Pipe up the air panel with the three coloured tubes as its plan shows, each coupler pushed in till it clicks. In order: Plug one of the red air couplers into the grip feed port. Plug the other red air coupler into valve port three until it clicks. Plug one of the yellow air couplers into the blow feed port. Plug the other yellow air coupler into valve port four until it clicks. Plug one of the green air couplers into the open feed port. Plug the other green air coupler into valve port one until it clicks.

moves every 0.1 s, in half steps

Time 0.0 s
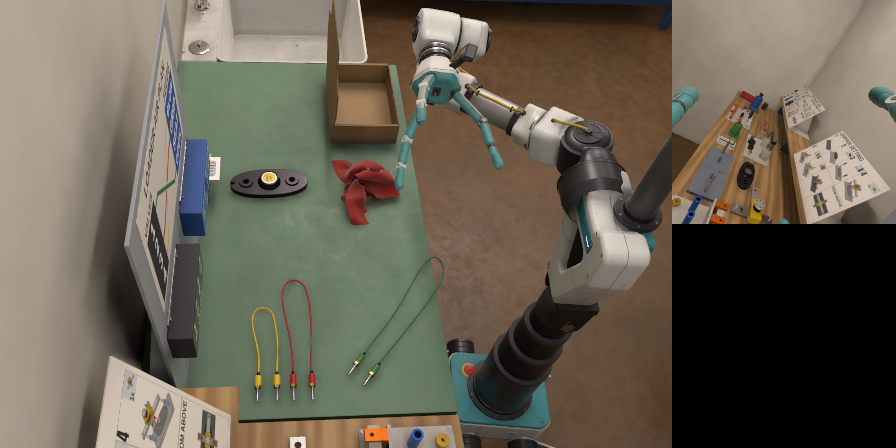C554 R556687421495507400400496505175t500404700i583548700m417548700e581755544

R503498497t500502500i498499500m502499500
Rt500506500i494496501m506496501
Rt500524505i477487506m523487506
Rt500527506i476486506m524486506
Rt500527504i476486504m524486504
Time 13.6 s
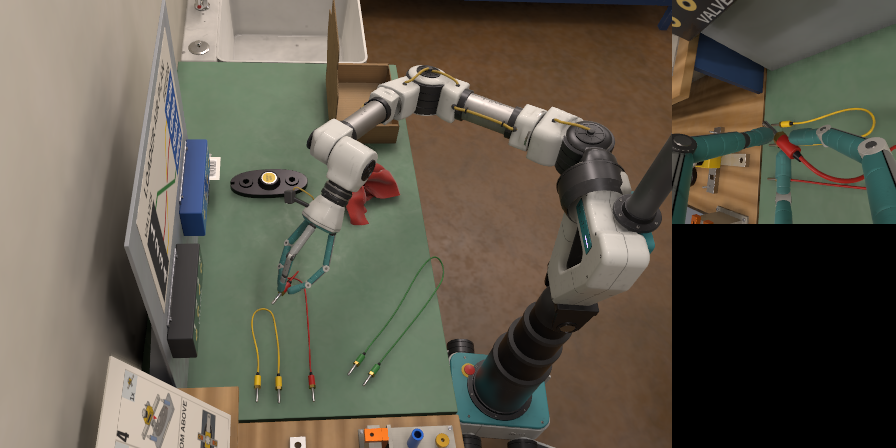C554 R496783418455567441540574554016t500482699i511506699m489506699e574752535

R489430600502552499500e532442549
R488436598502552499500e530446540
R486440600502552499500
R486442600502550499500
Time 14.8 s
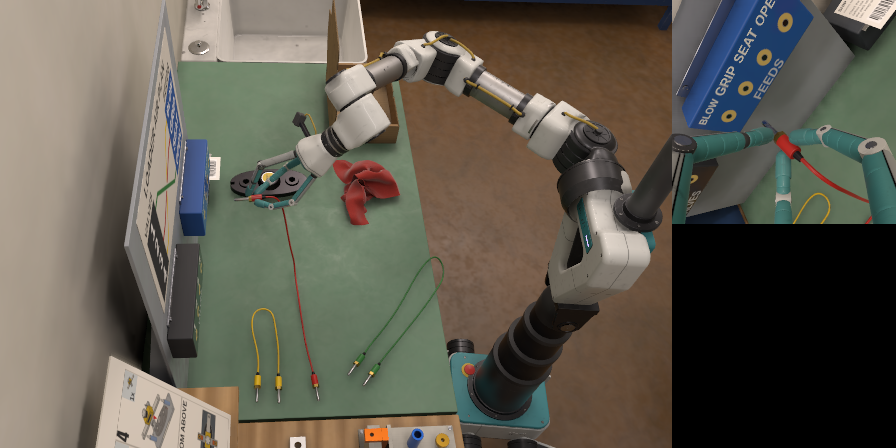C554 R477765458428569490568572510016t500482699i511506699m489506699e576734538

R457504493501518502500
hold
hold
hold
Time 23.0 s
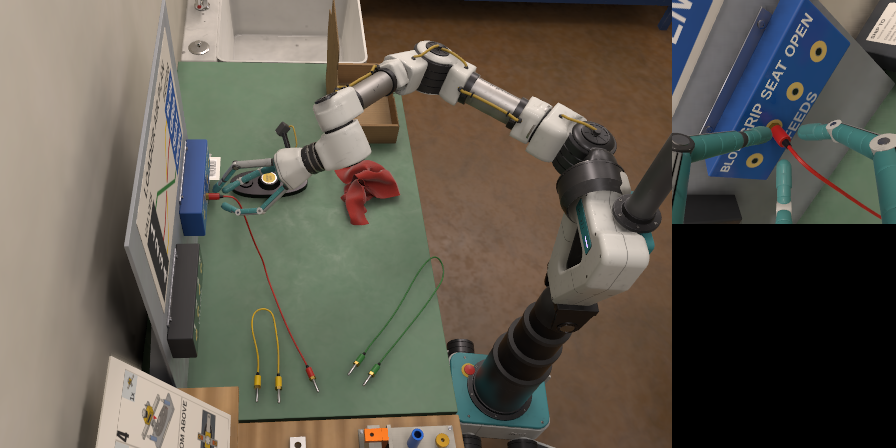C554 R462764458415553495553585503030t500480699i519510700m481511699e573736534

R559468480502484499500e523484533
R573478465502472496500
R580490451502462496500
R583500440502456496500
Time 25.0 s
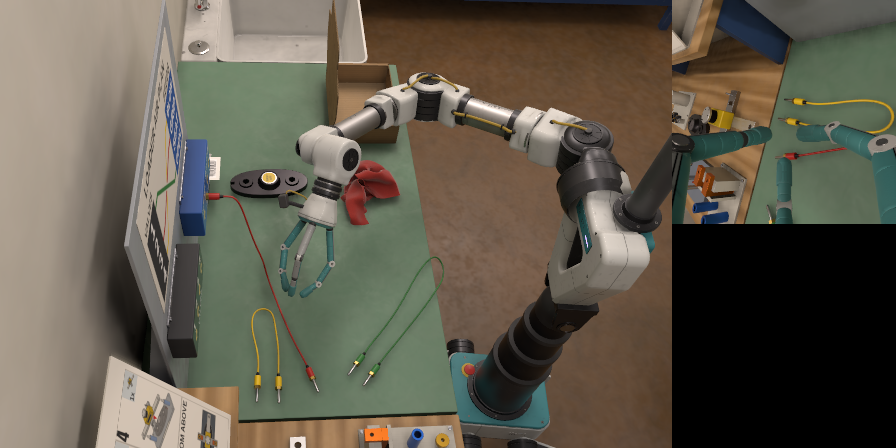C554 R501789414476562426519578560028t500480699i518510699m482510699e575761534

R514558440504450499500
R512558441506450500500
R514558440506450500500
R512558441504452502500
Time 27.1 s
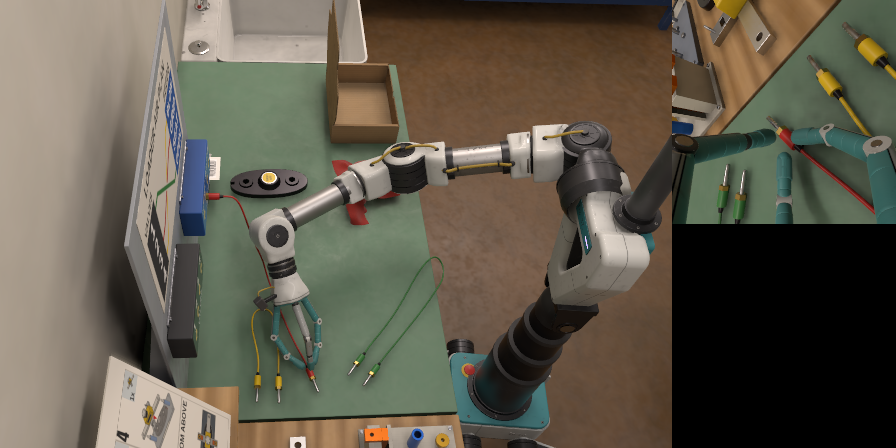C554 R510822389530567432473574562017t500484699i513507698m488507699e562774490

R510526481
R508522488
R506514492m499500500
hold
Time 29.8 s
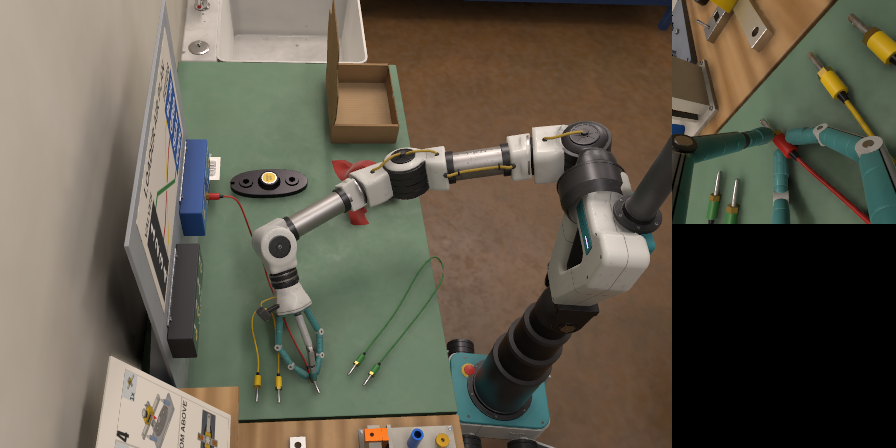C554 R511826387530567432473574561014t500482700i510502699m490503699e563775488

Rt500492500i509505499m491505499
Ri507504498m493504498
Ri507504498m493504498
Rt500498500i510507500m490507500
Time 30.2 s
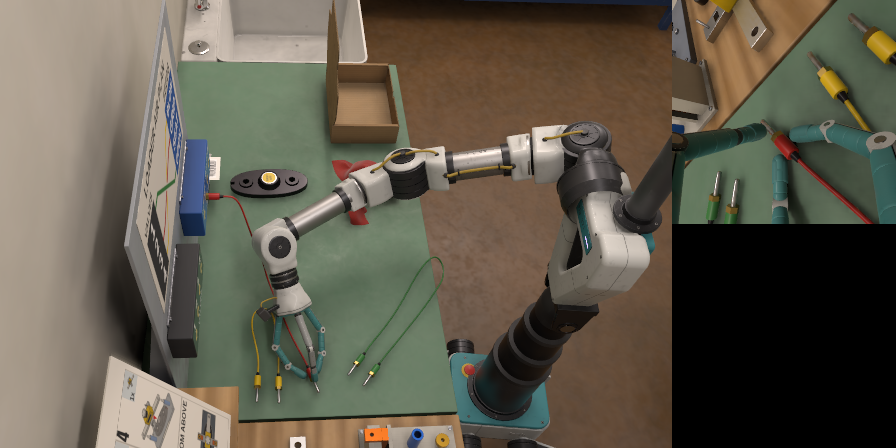C554 R511826387530567432473574562026t500474700i515504696m485504696e563776488

Ri513510502m486510502
Ri517513504m483513504
hold
hold
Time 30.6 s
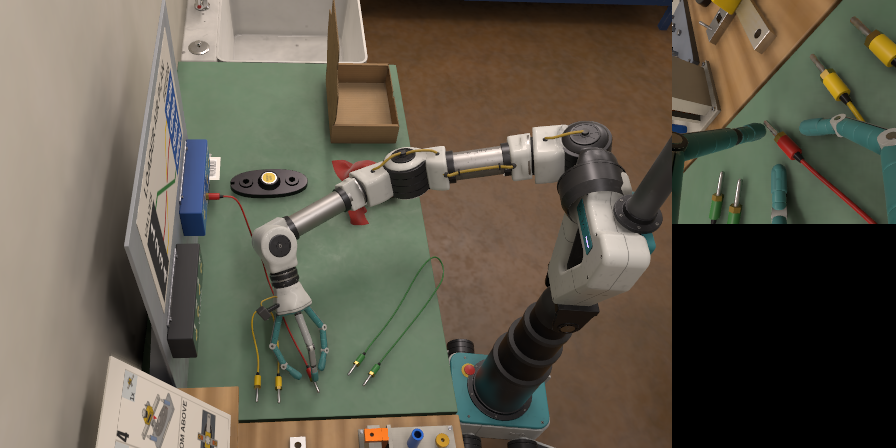C554 R511825386530567432473574561041t500473700i526509697m474509697e563775488

Ri498502503m502502503
Ri495502503m505502503
Ri491503503m509503503
Ri492507503m508507503
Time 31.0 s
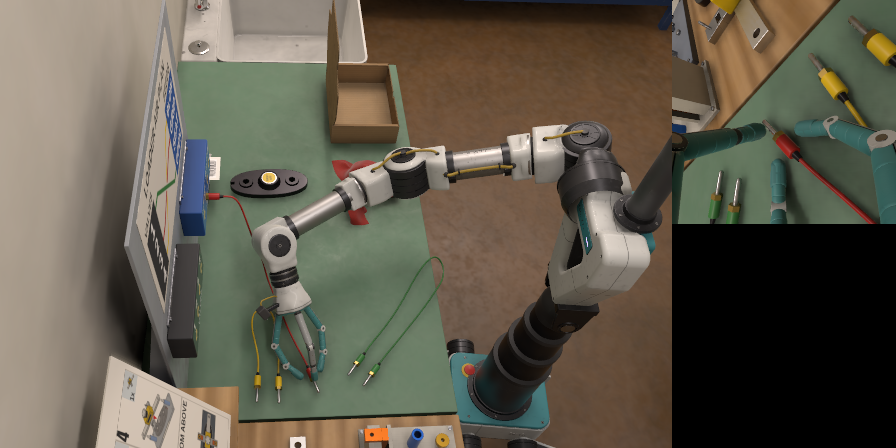C554 R511825387530567432473574561035t500473700i522506699m478506699e563775488

Ri496512502m504512502
Ri502516501m498516501
R502502499t500506499i500504499m500504499
R501486502t500506500
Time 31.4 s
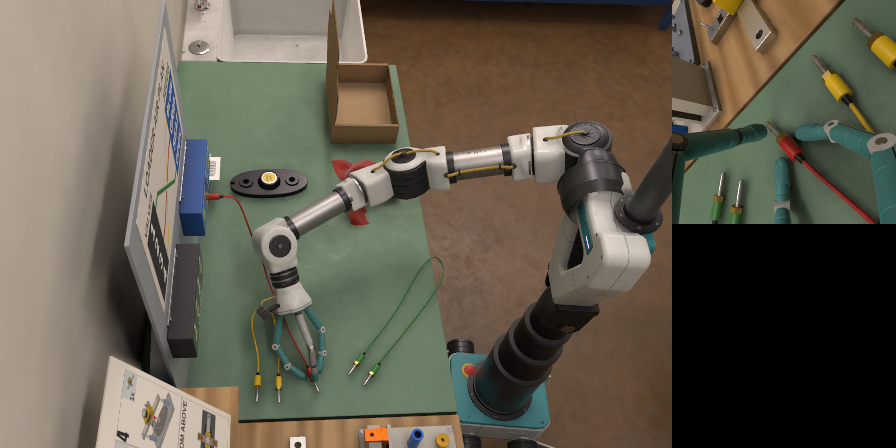C554 R511825386530567432473574561029t500477699i518508699m482508699e563775487

R495474512t500501500m501502500
R485466532t500503499i493498499m507498499
R479468545t500501500i500500501m500500501
R477480552500502500500
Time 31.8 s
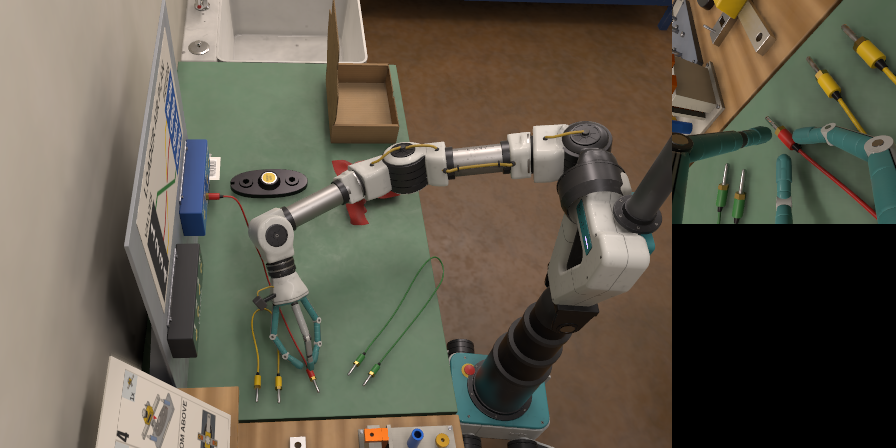C554 R509820391530567432473574562024t500480699i515509699m485509699e562773490

R482490543i503502501
R488496526
hold
hold
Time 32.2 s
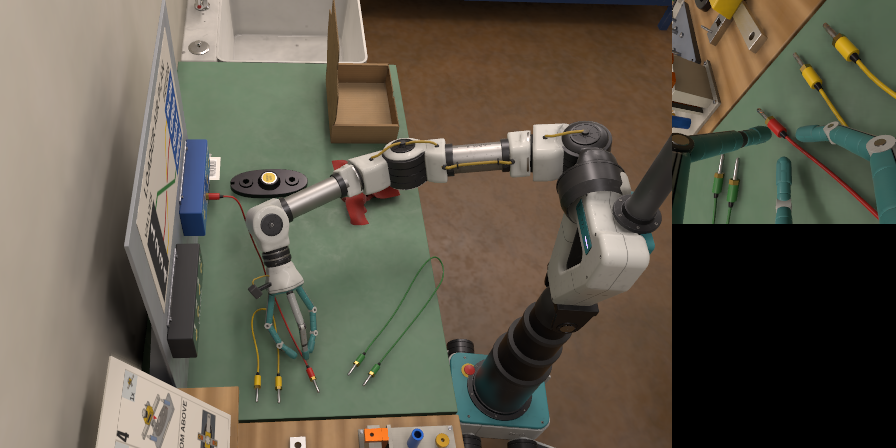C554 R506820396529567432474574562028t500479700i517510700m483510700e562772492

hold
hold
R511500485t500502500i497498499m503498499
R517502471500498500500t500507498i491495497m510494497
R527506458t500502499i497499499m503498499
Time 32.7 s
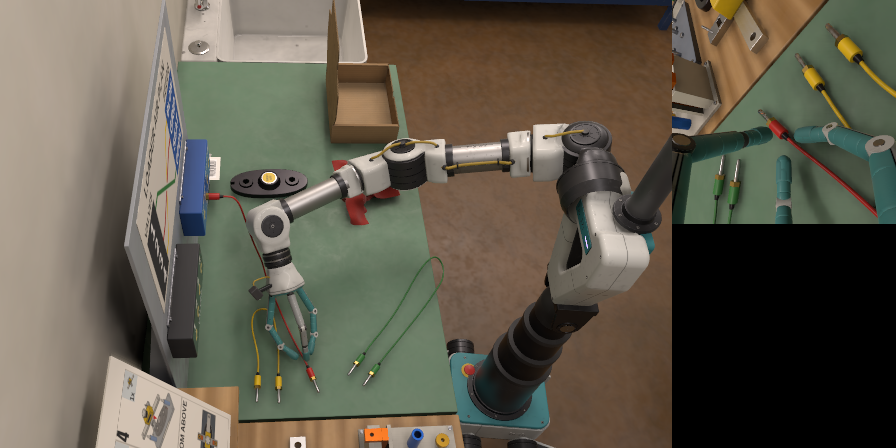C554 R507820394530567432473574562020t500482699i514508699m486508699e562772491

R529510454t500500501i502501501m498501501
R525516459
R519522470
R511524479
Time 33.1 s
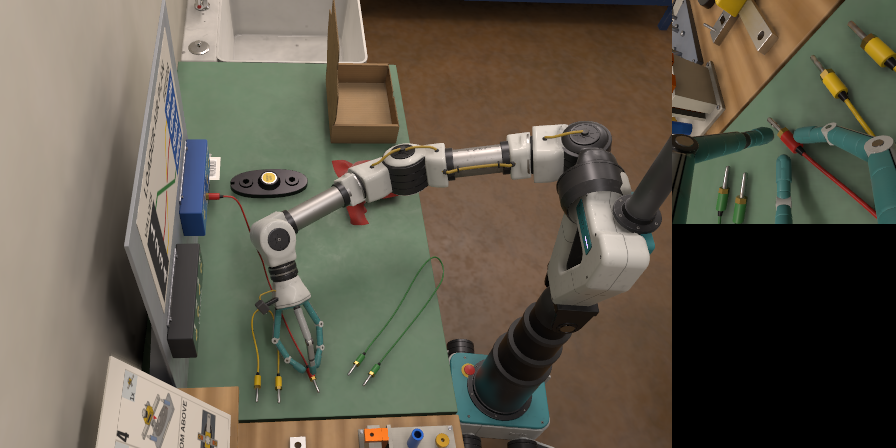C554 R511822388530567432473574562023t500482700i515509699m485509700e562774489

R509524486
R506516492
hold
R505506496500500500500
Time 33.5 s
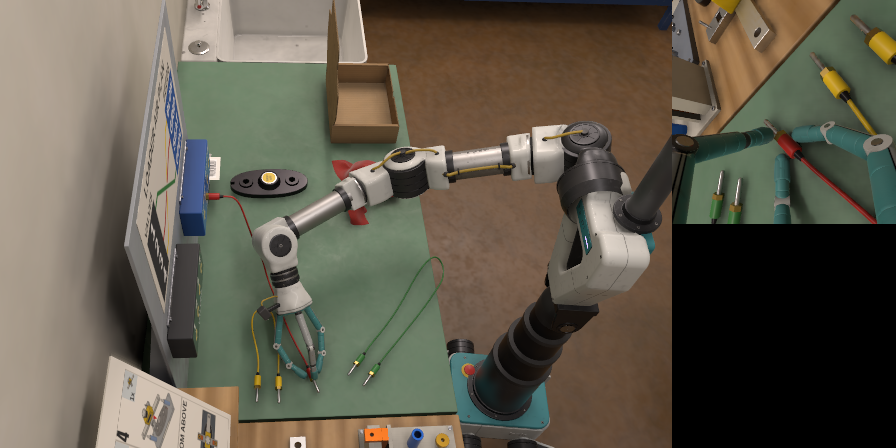C554 R512825387530567432473574561021t500482700i515506699m485506699e563775488

Ri500503501m499503501
Ri500504501m499504501
Ri501505501m499505501
Ri485495497m515495497
hold
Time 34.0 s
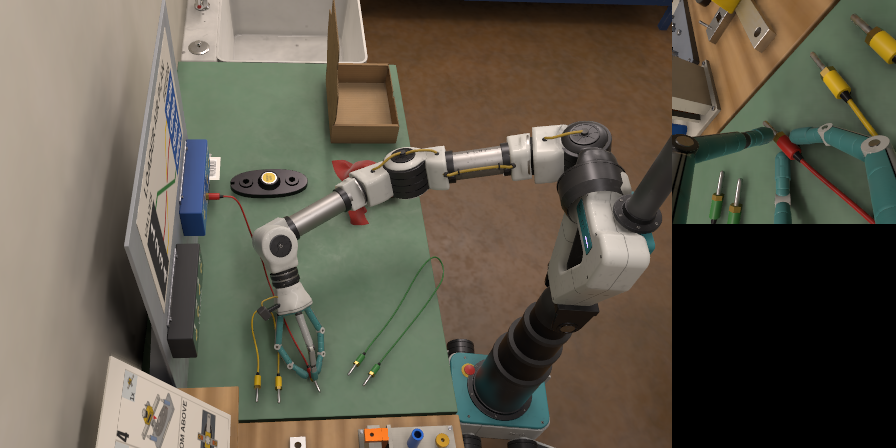C554 R512825387530567432473574561015t500482700i511504699m489504699e563776488

Ri489496498m511496498
Ri490501498m510501498
R503500497
Ri490502498
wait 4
R503480497500504500500
R504456499500510500500
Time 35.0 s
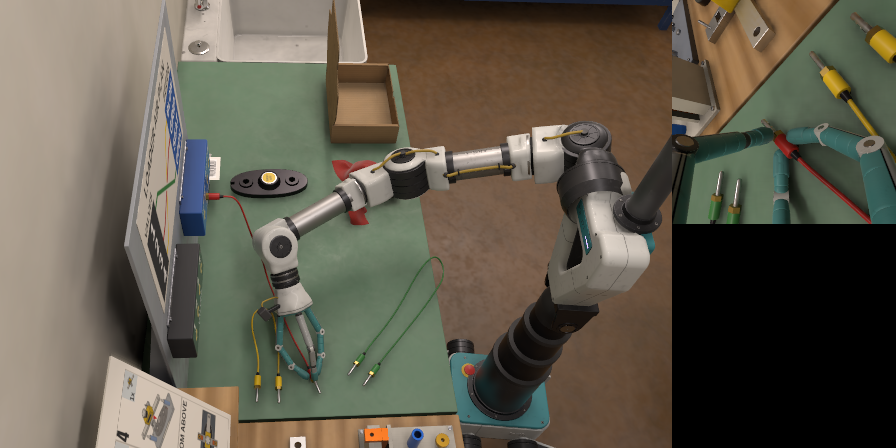C554 R512825386530567432473574561015t500482700i511504699m489504699e563776488

R501426502500520500500
R500406506500530500500e498464571
R496402511500538500500e502462581
R493408514500544500500
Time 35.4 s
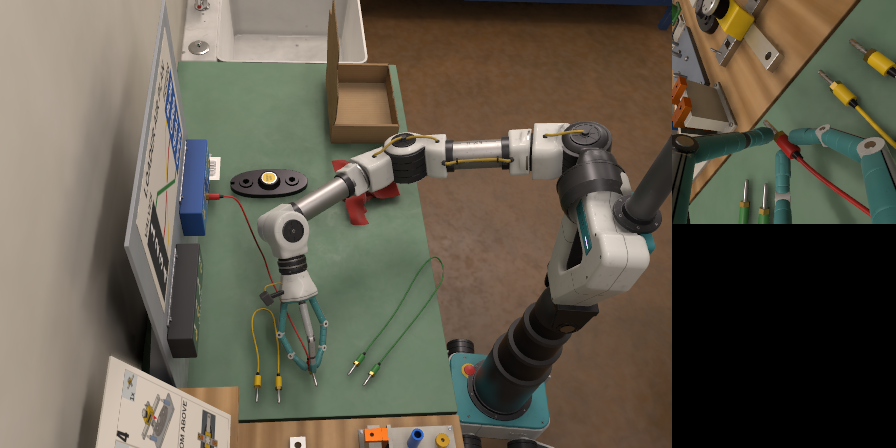C554 R511813387520567429482574565015t500482700i511505700m489505700e563771498

R492418515500546500500
R489422515500548500500
R488424516500550500500
R488426516500550500500
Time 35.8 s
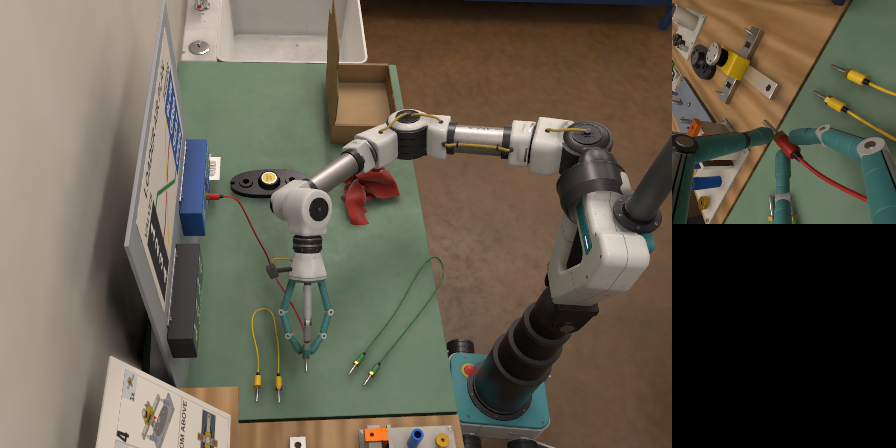C554 R507800390501568426500574568016t500482700i511505700m489505700e564765510

R489426515500550500500
R488426513502548499500
R488426513502550499500
R486430512500550500500
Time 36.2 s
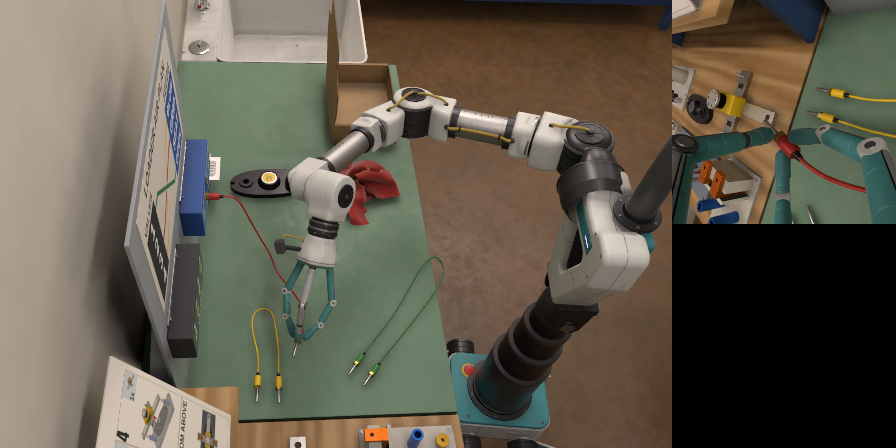C554 R504790392483568428516573566016t500482700i511505700m489505700e565755518

R486434512500550500500
R486438512500550500500
R486442512502550499500
R485446510502550499500
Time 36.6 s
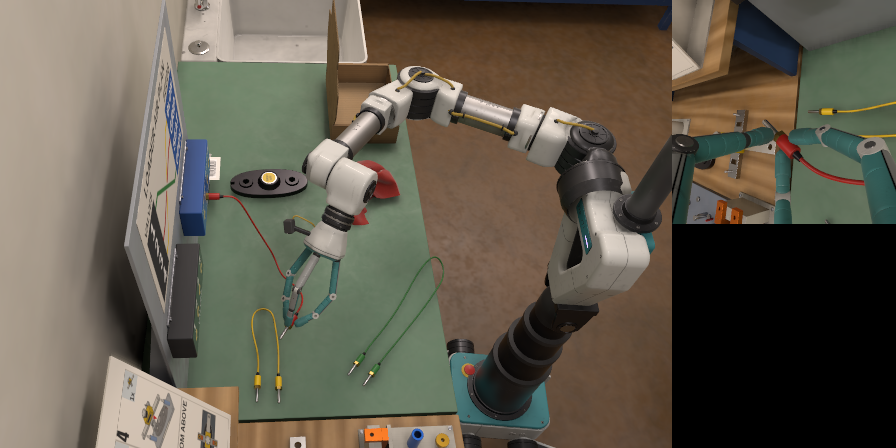C554 R500779395462568437535573558016t500482700i511505700m489505700e565742520

R485450510502550499500
R485454510502550499500
R484456512503550500500
R484456512503550500500e498432464
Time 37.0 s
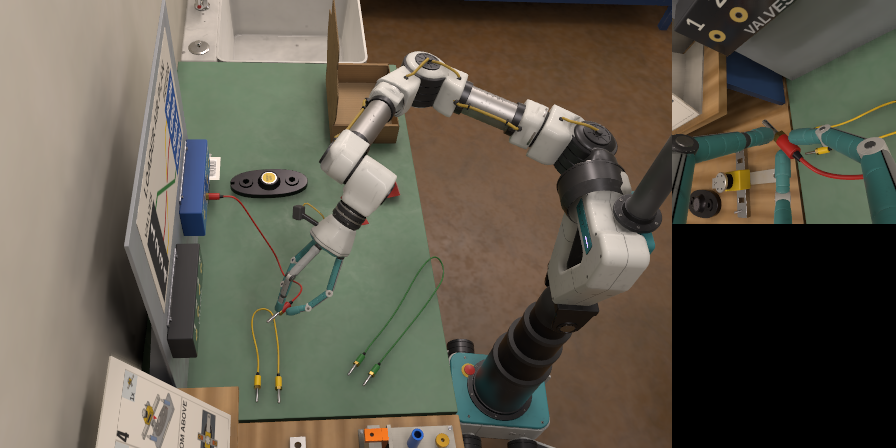C554 R496772399447569450550573547016t500482700i511505700m489505700e565731517

R484456509503550500500e500430460
R481456509500552500500
R474460507500550500500
R467468505500548500500
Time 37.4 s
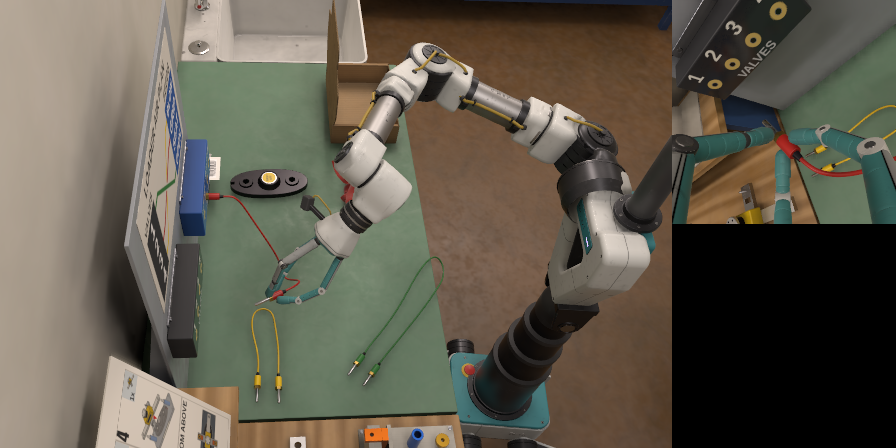C554 R492765401436569466561573531016t500482700i511505700m489505700e565720510

R456480501503546500500
R446490496503542500500
R437500492503540500500
R433506490500536500500
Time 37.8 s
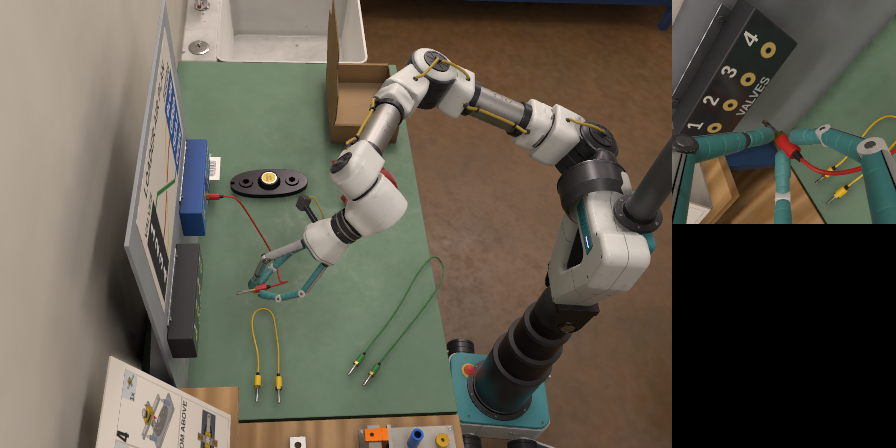C554 R483764403430569483567572516016t500482700i511505700m489505700e563716499

R435508490500532500500
R445510492500526500500
R465506493
R482502495
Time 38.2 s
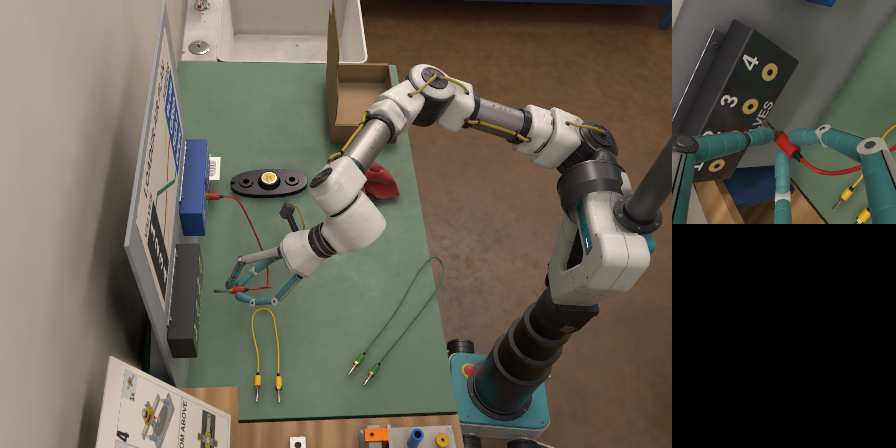C554 R473765402429570494570572506016t500482700i511505700m489505700e562717488

R495498497500504503500
hold
hold
R503498497
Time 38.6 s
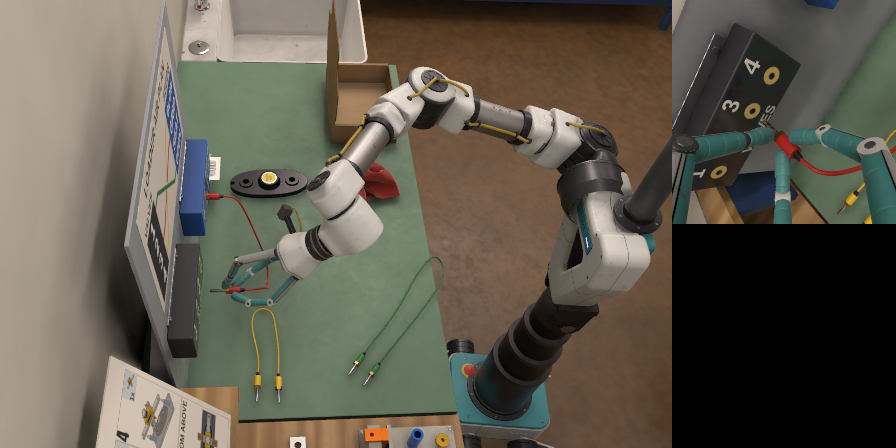C554 R472765402428569495569572504016t500482700i511505700m489505700e562717487

hold
R497496497
R485492498500500503500
R476490497
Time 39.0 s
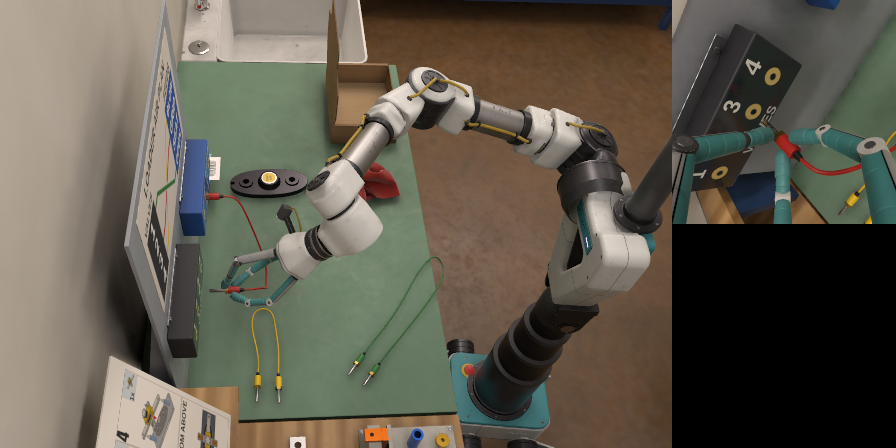C554 R472765402428569495569572504016t500482700i511505700m489505700e562717487

R473492497
R476494497
R478496496501500502500
R479496494
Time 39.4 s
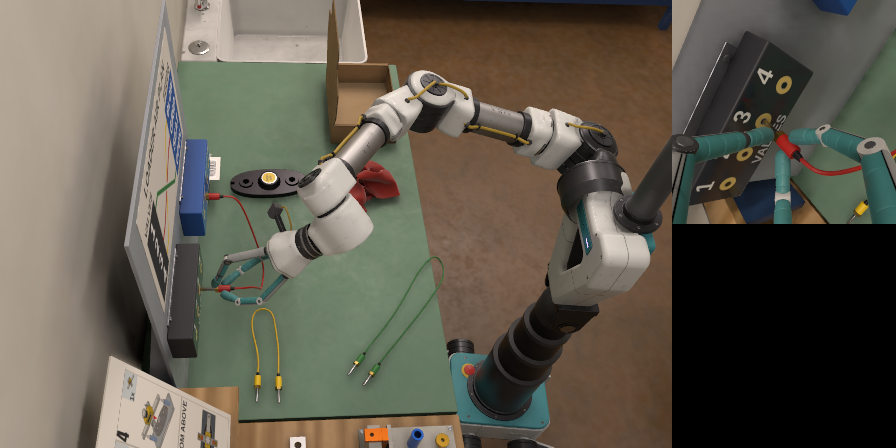C554 R467764402427568495568573504016t500482700i511505700m489505700e561717485

R479498494
R483498496
hold
hold
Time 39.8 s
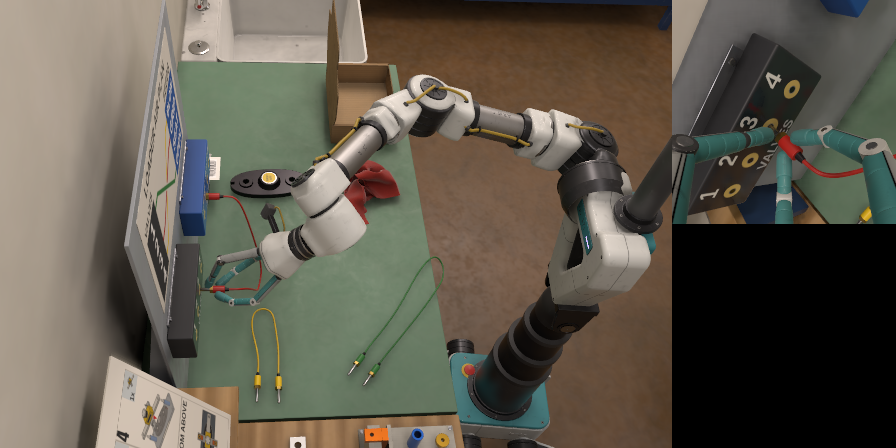C554 R464764402427568496568573505017t500482700i511508700m489507700e561718483

hold
hold
Ri507504500m490506500
Ri510506500m491505499
Ri511506500m491505499
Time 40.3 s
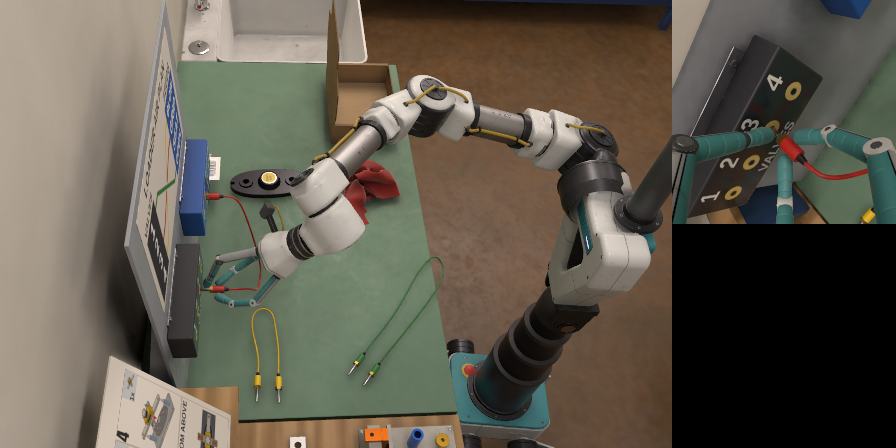C554 R464764402427568496568573505026t500482700i516511700m483511699e561718483

Ri504501500m496501500
Ri498498500m501499501
Ri496497500m503498501
Ri497498500m503498500
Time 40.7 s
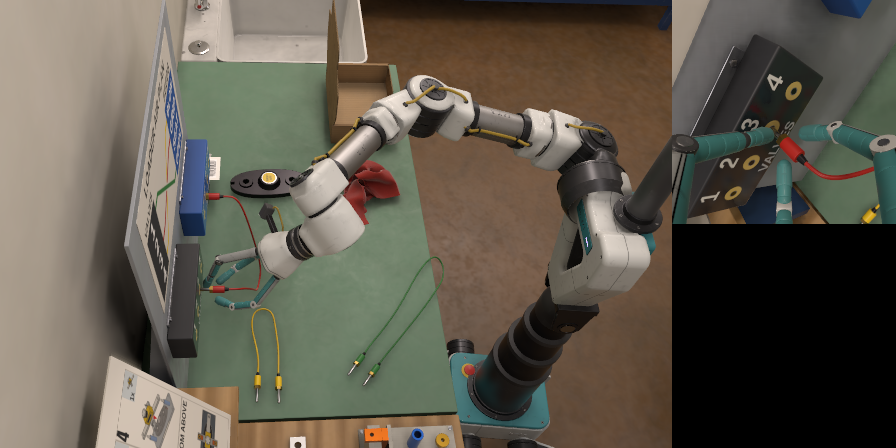C554 R464764402427568496568573505029t500482700i519512700m481511700e561718483

hold
hold
R509500498500500506500i500499500
R516502500498500513500
R524504500497500521500
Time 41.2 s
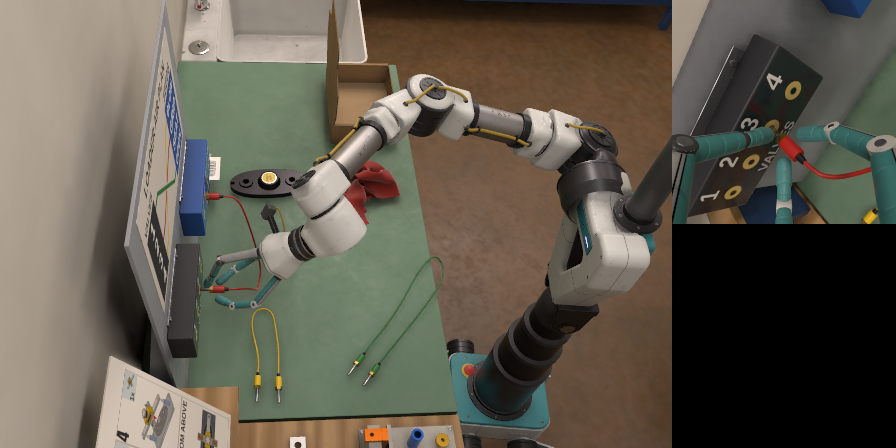C554 R464764402425566495566575504026t500482700i517510700m482510700e561718484

R531506502498500525500
R531506499498500525500
R527506498499500523500
hold
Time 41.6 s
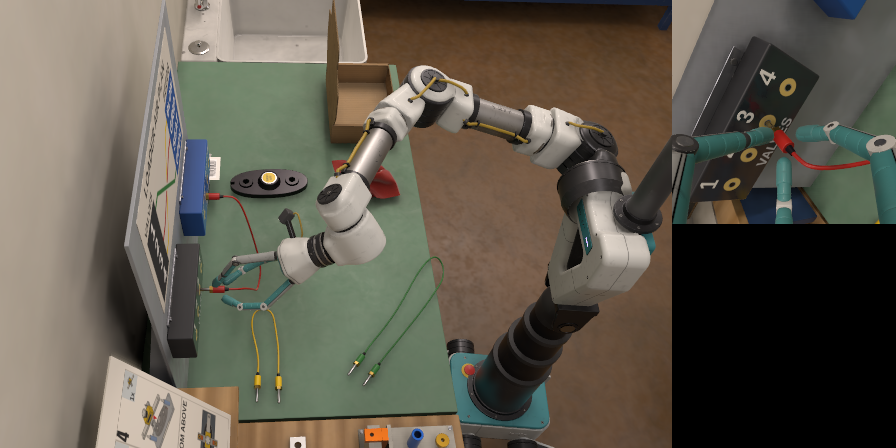C554 R468765402418557495557582504026t500482700i517510700m482510700e562717489

hold
R504498499
hold
hold
hold
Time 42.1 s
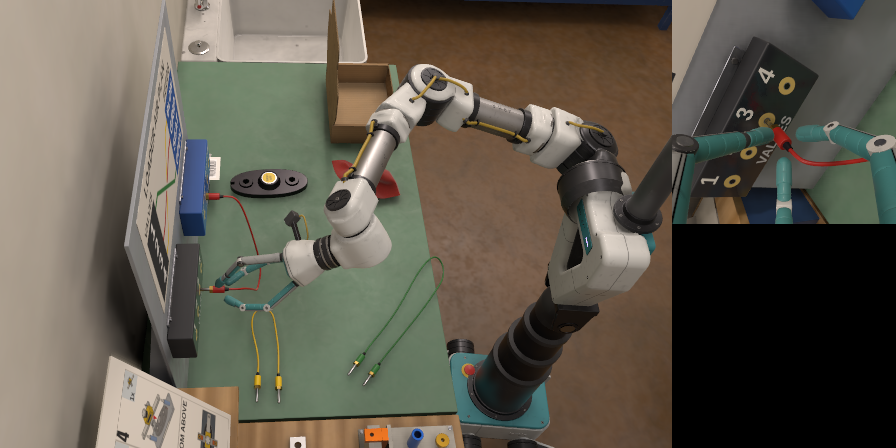C554 R469765402415553494553585503026t500482700i517510700m482510700e562717489

Ri488493499m511493499
R503498497
Ri488493498m512493499
Ri492496498m509495498
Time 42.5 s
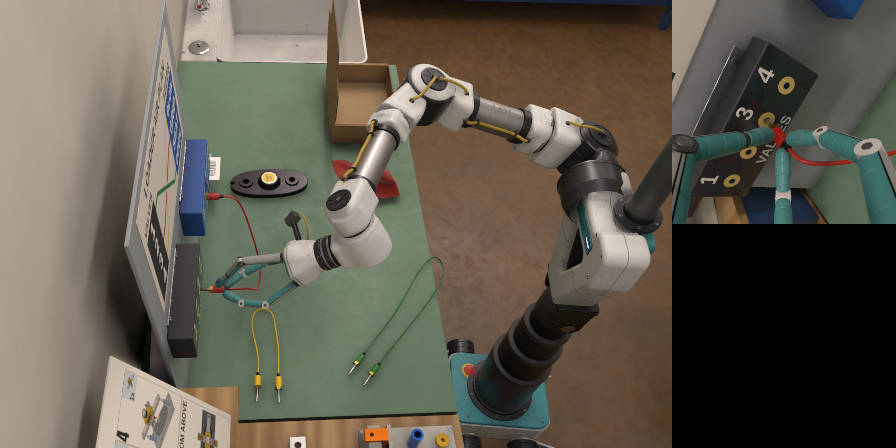C554 R469765402415553494553585503012t500482700i508504699m491504700e562717489

Ri487494496m514493496
Ri484493494m516494495
Ri482494493m518494494
Ri480495492m520496492
Ri479497492m521497492
Ri478499492m522498492
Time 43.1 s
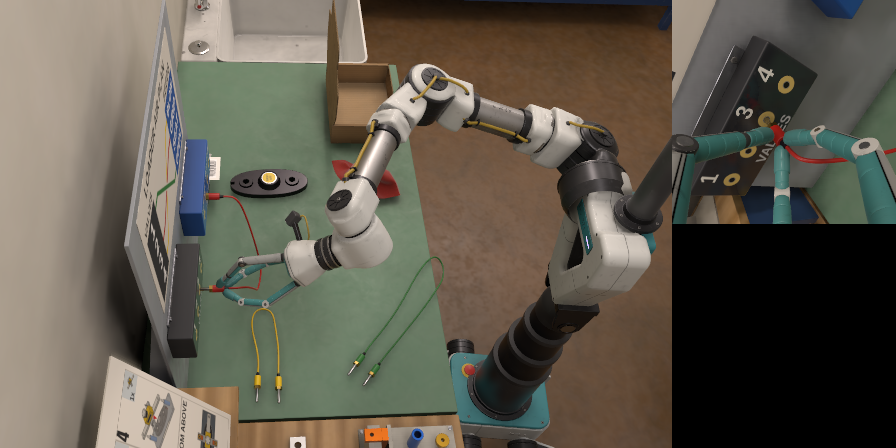C554 R469765402415553494553585503009t500482700i508502699m493502699e562717489

hold
hold
R489496496
R479494497
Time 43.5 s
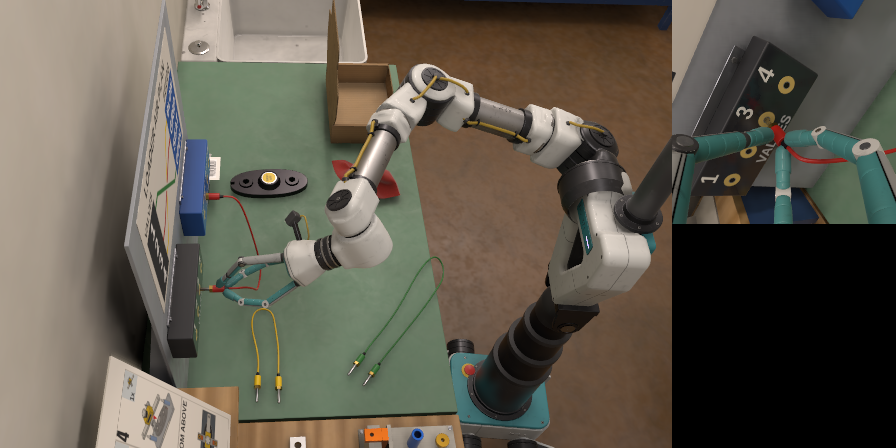C554 R469765402415553494553585503010t500482700i508503699m493503699e562717489

R469494498
R465494496
R462492496i478495492
R460494497i482493494m516493494
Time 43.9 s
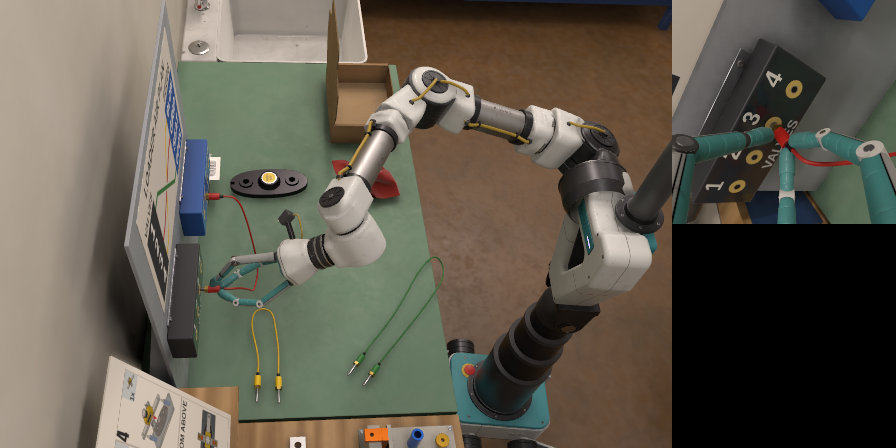C554 R466764402416553494553584503014t500482700i508508700m494508700e561718488

R463498498i482491493m516491494
hold
R489498499i482493493m517493494
R497502500e503492503
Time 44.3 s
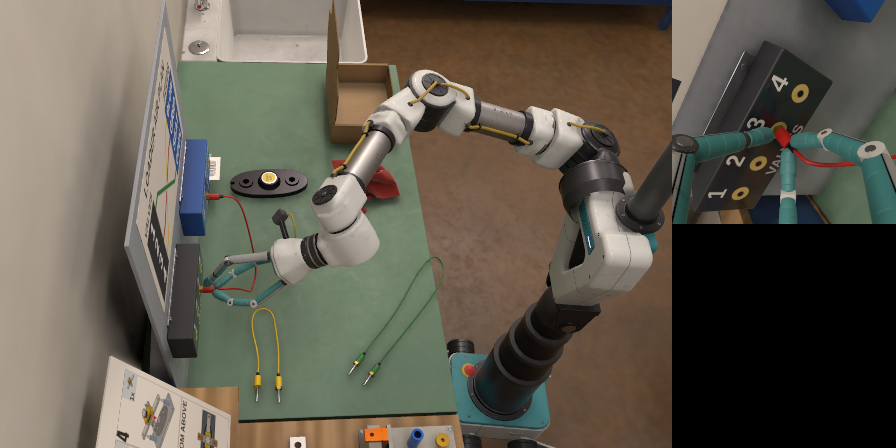C554 R464764402416554494554584503015t500482700i508509700m494509700e561718486

R506504500e502492506
R511506501e502494509
Re500500506
R508500501
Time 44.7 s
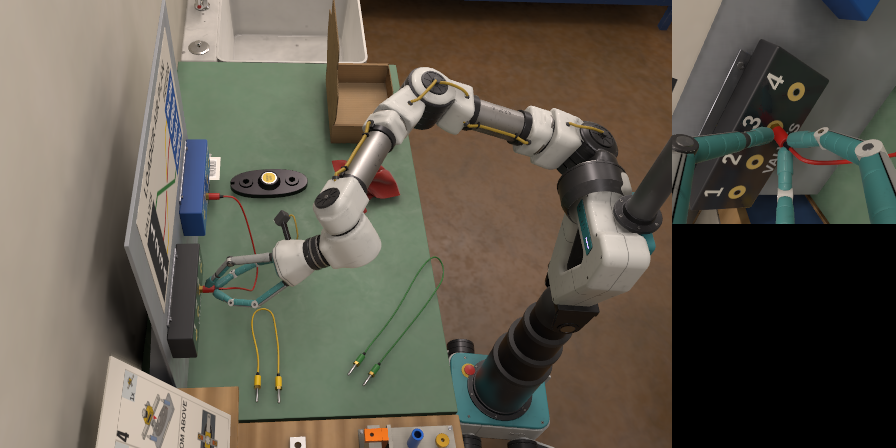C554 R464764402416553494553585503012t500482700i508506699m493505700e562717487

Ri483497494m518497494
Ri484497494m517497494
Ri485497494m516497494
Ri485497495m516496495
Ri486497495m515496495
Rt500503499i506503500m494503499
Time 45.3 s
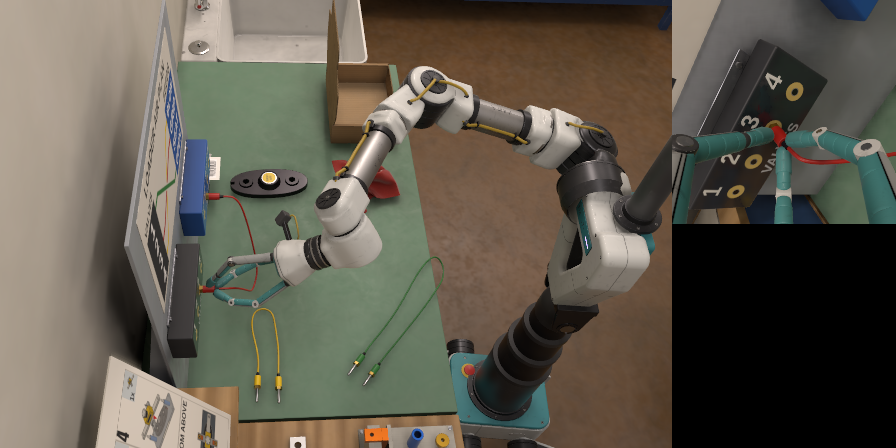C554 R465765402415553494553585503011t500482700i508504699m492504700e562717488

Rt500498499i512507500m488507499
Rt500496500i515509500m486509499
Ri508505500m491505500
Ri501501500m499501500
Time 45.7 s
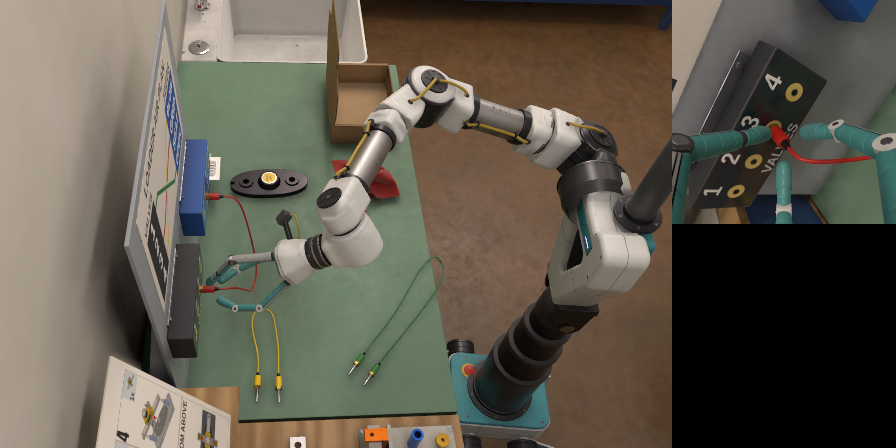C554 R465764402415553494553585503033t500479700i521512699m479512699e562717488

R513488497i498499500m502499501
R529476496
R555468497500492500500i499499500
R580472497502482499500
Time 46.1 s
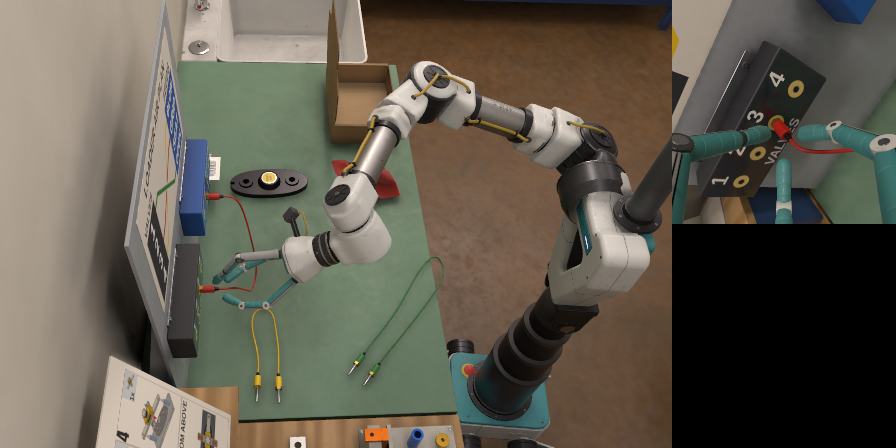C554 R470761402415553493553585504030t500479700i519511699m481511700e562715489

R598488496502470496500
R608504496503462495500
R603526493502456493500
R591544492502452493500
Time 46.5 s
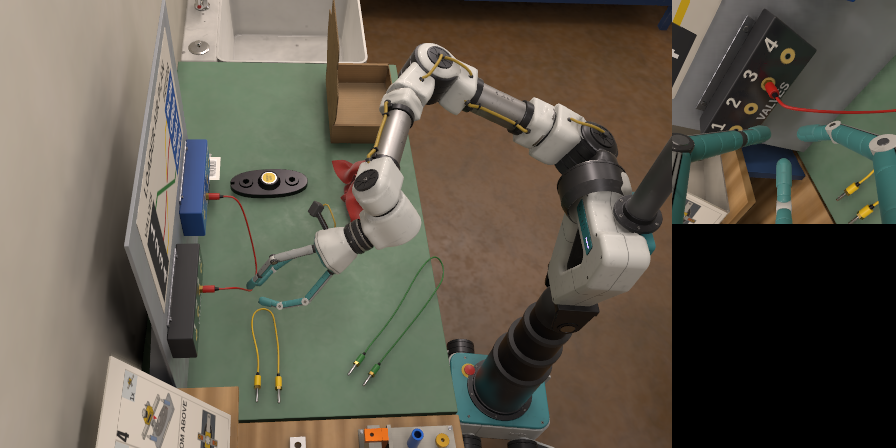C554 R486763400420555477553583516030t500479700i518511699m481511700e565714502

R574562491502450493500e509542580
R559574491505450493500e509546574
R546584492505450493500e507556566
R536590490505450493500e506562559
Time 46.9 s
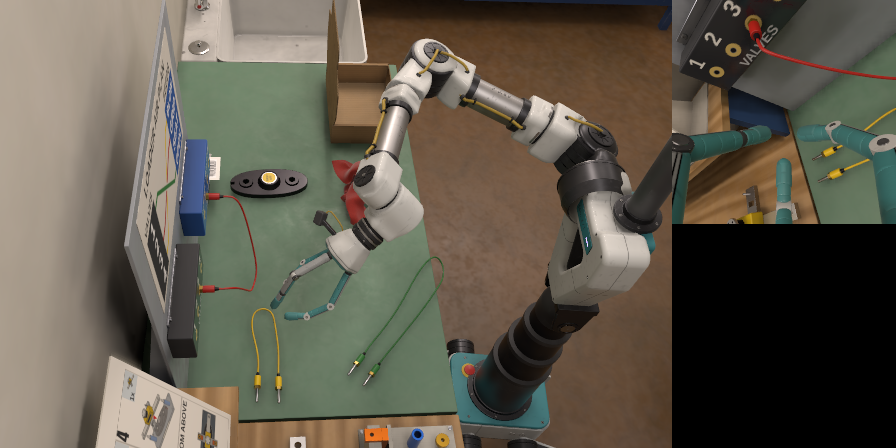C554 R496775398431559457549581532030t500479700i518511699m481511700e566720513

R521592487505450493500e501568547
R504594486505450493500e500568537
R480592486503450495500e496574520
R460592485503450495500e490594504
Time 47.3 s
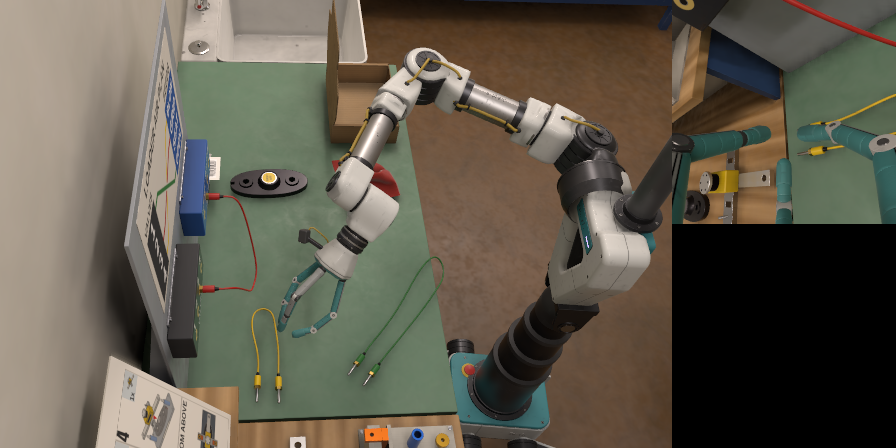C554 R497791395448563442542578547030t500479700i518511699m481511700e566730519

R443592484503452497500
R436594482504452499500
R442598482504454499500
R453600486504456499500
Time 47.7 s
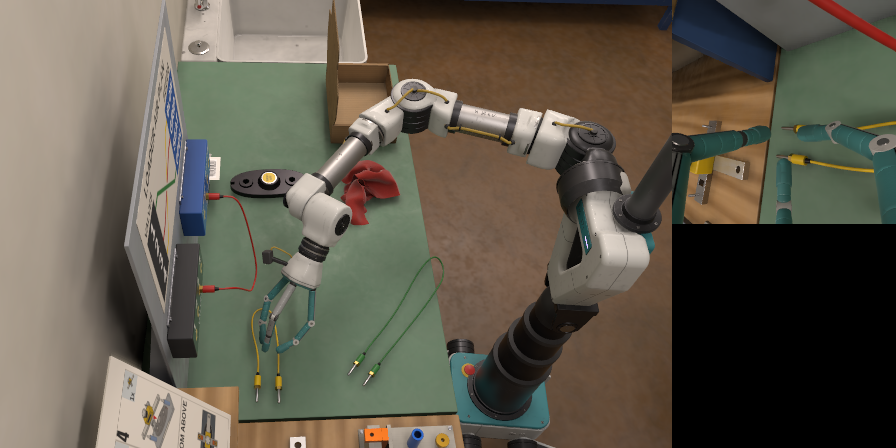C554 R489804392463565434532576557030t500479700i518511699m481511700e563749515

R471592491502464499500
R485578495500472500500
R496550495
R500526497
